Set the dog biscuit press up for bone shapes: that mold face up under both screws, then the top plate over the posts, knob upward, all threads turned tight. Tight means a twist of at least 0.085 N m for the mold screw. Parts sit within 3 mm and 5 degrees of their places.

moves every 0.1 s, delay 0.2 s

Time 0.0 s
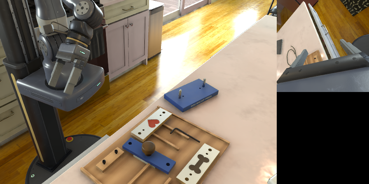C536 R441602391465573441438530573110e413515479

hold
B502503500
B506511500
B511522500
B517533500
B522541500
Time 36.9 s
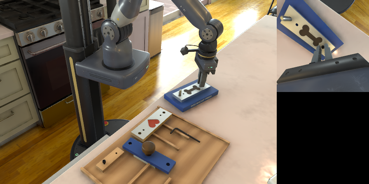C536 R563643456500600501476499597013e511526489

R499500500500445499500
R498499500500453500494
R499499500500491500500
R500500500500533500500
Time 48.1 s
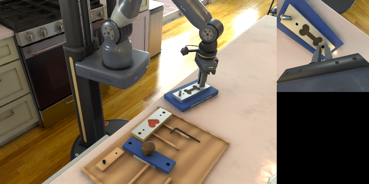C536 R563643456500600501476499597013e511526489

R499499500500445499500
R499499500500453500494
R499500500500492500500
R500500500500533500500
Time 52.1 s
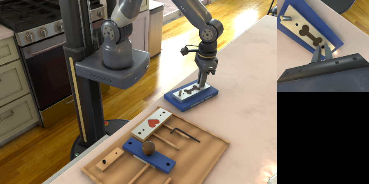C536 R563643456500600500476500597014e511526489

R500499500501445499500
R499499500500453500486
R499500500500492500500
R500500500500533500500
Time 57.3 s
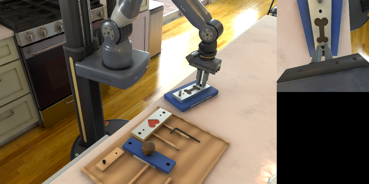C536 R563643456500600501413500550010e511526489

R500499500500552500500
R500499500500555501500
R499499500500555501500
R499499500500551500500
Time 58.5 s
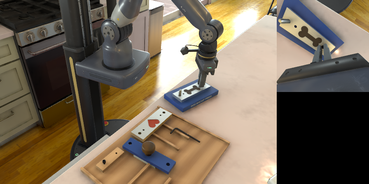C536 R563643456500600501476499597015e512526489

R499500500500445499500
R499500500500453500487
R499499500500492500500
R500499500500532500500
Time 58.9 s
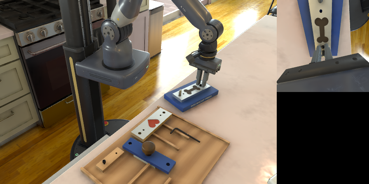C536 R563643456500600501413500550010e511526489

R500499500500551500500
R500499500500554501500
R499499500500555501500
R499499500500547500510
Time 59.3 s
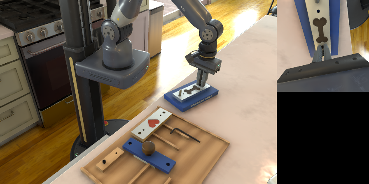C536 R563643456500600501444500583009e511526489

R499499500500508500505
R499499500500468500500
R500500500500449499500
R500500500500445499500
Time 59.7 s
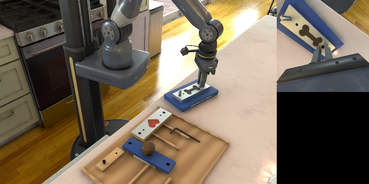C536 R563643456500600501476499597014e511526489

R499500500500445499500
R499499500500452500486
R499499500500492500500
R500499500500533500500
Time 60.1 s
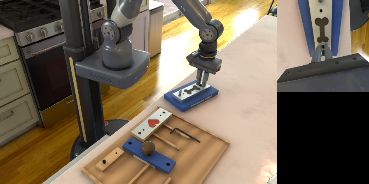C536 R563643456500600501413500549010e511526489

R500499500500551500500
R499499500500556501500
R499499500500554501500
R499499500500548501510
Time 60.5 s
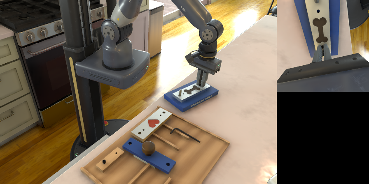C536 R563643456500600501444499583009e511526489

R499499500500509500505
R499499500500468500500
R499500500500449499500
R500500500500445499500
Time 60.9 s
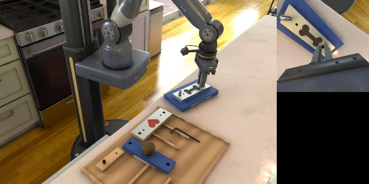C536 R563643456500600501476499597014e511526489

R499499500500445500500
R499499500500453500486
R499500500500491500500
R500500500500532500500
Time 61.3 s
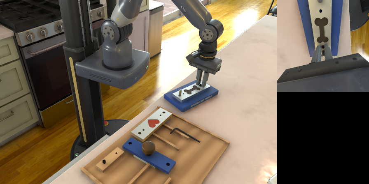C536 R563643456499600500413499550010e511526489

R500500500500551500500
R500500500500555500500
R499500500500555501500
R499500500500550501510
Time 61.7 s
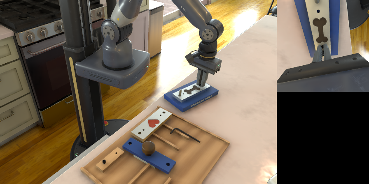C536 R563643456500600501444499583008e511526489

R499500500500495500506
hold
hold
hold
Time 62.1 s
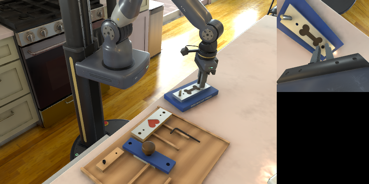C536 R563643456500600501468499595014e511526489

R500499500
hold
R499499500500487499500
R499499500499470499500
R499499500499463499500
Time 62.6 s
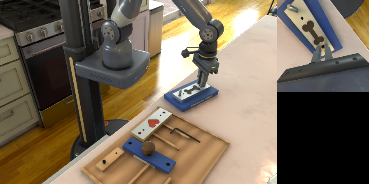C536 R563643456500600501459499591014e511526489

R500500500500460500500
R500500500500461500500
R500499500500463500486
R499499500500489500500
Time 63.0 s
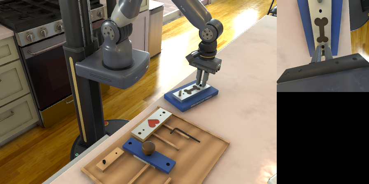C536 R563643456500600500415500553014e511526489

R499500500500521500500
R499500500500538500500
R499499500500541500500
R500499499500527500500
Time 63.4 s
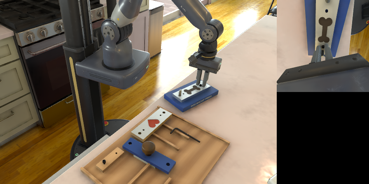C536 R563643456500600500425500567010e511526489

R500499500500511500500
hold
hold
hold
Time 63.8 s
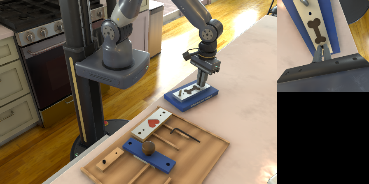C536 R563643456500600500445500583008e511526489

hold
R500499500500519500500
R500499500500535500500
R500499499500526500500
hold
R499499500500502500500
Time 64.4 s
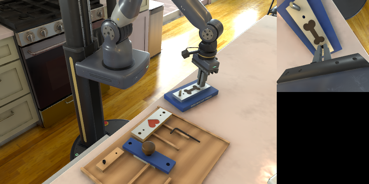C536 R563643456500600500472500596008e511526489

hold
hold
R499499500500500500510
R499499500500500500508
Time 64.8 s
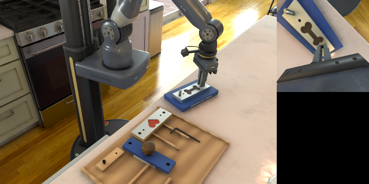C536 R563643456500600500476500597008e511526489

hold
hold
R499499500
R499495500
R499489500
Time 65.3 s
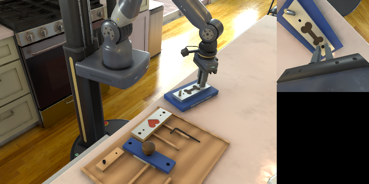C536 R563643456500600500476500597016e511526489

R498478499
R495472495500499499511
R484475483500498499500
R472483471500497500500
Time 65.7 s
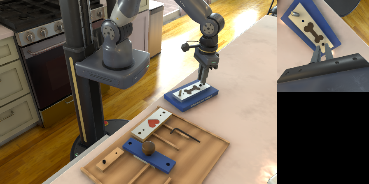C536 R562635455500600500475500597020e506523492

R465491465500496500500
R463497462500496500500
R462500461500496501500
R463500461500497501500
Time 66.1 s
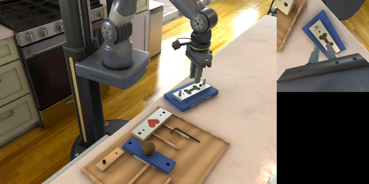C536 R548630440501600500470500595027e499522489

R463500461499497500500
R462500461499496500500
R462500461500496500500
R463500461500497500500
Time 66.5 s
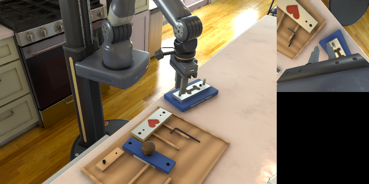C536 R531630423501600500465500594027e494523482

R462500461499497501500
R463500462499497501500
R463500462499497500500
R462500461500496500500
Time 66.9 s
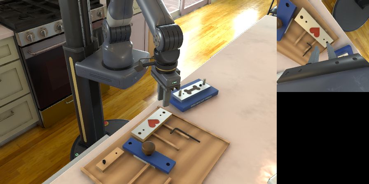C536 R515630406500600500460500592027e489526473

R464500462500496500500
R463500461499497500500
R463500461499497500500
R464500463500496501500
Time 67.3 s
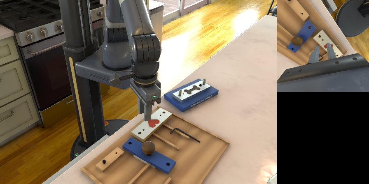C536 R498630389501600500455500589027e484531462

R463500462500496501500
R463500461499497500500
R465504464499497500500
R468510468499497500500
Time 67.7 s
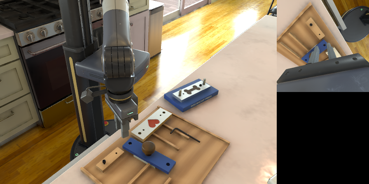C536 R482630372501600500450500587027e477541450

R480520480
R492527492500499500500
R499522499
R500514501499499501500
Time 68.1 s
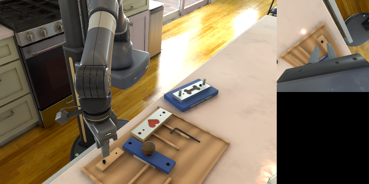C536 R472639362501600501448500585027e473550441

hold
R501501502500500500500
hold
hold
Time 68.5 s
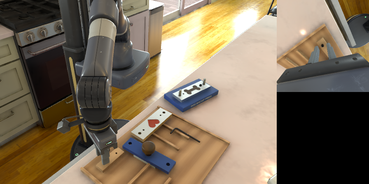C536 R472642362500600500447500585027e473552441

hold
hold
hold
R501499502
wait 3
R500501500500500500491
R500502500
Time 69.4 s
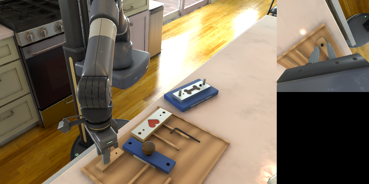C536 R473642363500600500447500585027e473551441

R500504500
R501506500499500500500
R501506501
R500505501
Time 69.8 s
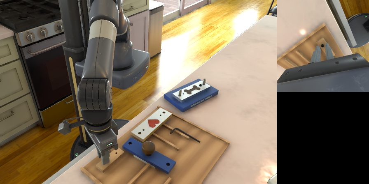C536 R473645362500600500447500585018e473552440

R500504501
R500503501
R500501501
hold
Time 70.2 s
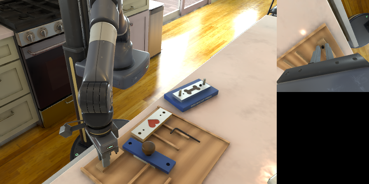C536 R473647362500600500447500585018e473553440

R500499501500500500482
hold
hold
hold
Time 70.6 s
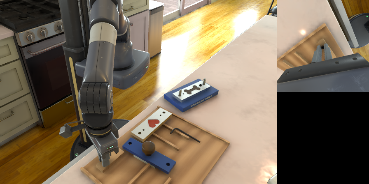C536 R473647362500600500447500585009e473553440

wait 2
R500494501
R500487501
R500477501
R501469502
